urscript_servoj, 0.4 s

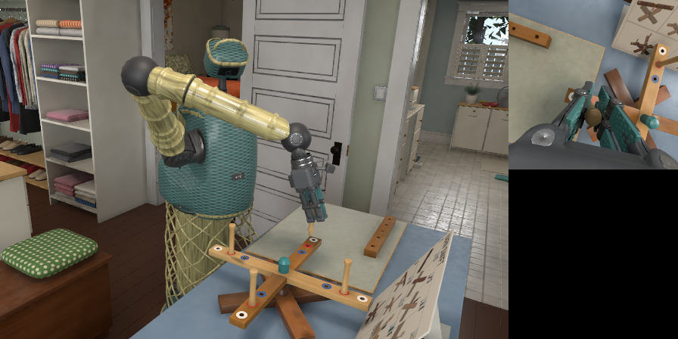R joints 137 30 46 102 -60 -51 24, 775 -91 195, 30 18 -94, 49 -87 -1, 13. Torso joints 533. Base. Camera 1556 -834 669, -79 53 -31, 54 84 5
servoj([2.3910, 0.5228, 0.7956, 1.7865, -1.0489, -0.8917, 0.4219])
rq_move(226)
set_torso([0.533])
set_base([0.000, 0.000, 0.0000])

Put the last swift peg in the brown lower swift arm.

servoj([2.3732, 0.5212, 0.7779, 1.8001, -1.0794, -0.8620, 0.4399])
rq_move(255)
set_base([0.000, 0.000, -0.0002])
